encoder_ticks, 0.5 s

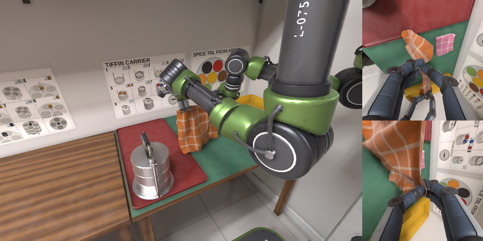R joints -44 2 104 -10 -101 38, 489 45 247, 77 0 -64, 64 9 76, 0, tips 0 -2 145, 12 4 147, -12 4 148. L joints 12 -14 118 41 -56 148, 489 199 252, 27 -30 -91, 91 -23 35, 0, tips 0 4 146, 12 -5 147, -12 -4 148. Torso joints 797. Base. Camera -114 466 570, 80 -33 -50, -40 -92 -4
1548,2074,3229,1938,899,2481,0,0,-2,145,12,4,147,-12,4,148,2187,1892,3386,2510,1412,3733,0,0,4,146,12,-5,147,-12,-4,148,797,0,0,2048

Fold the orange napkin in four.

1578,2125,3108,1953,956,2460,0,0,20,132,12,-12,138,-12,-15,137,2188,1935,3277,2549,1473,3658,1,0,-19,132,12,12,138,-12,15,137,797,0,0,2048
